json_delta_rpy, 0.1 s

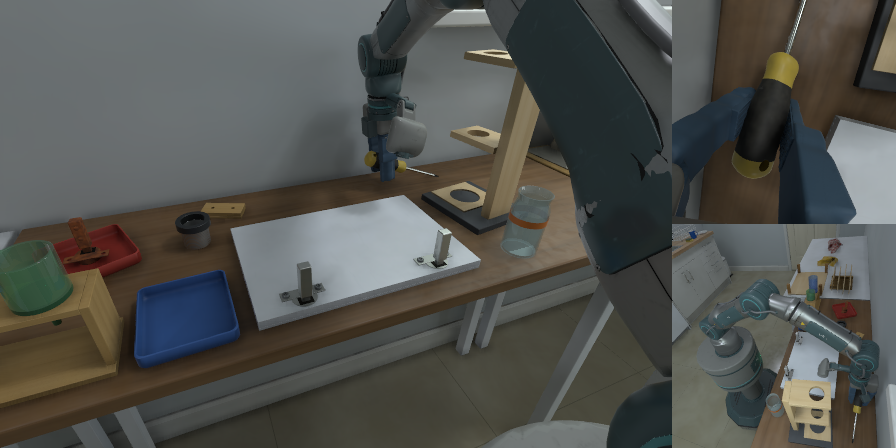R 681 -270 35, -2 -12 -99, -98 18 0, 29. Base. Camera 88 210 378, 73 -43 -53, -50 -86 1

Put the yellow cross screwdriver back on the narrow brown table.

{"arm": {"position": {"x": 0.1, "y": 2.3, "z": -8.0}, "rotation": {"roll": 1.9, "pitch": 0.1, "yaw": -0.1}, "grip": 0.27}}
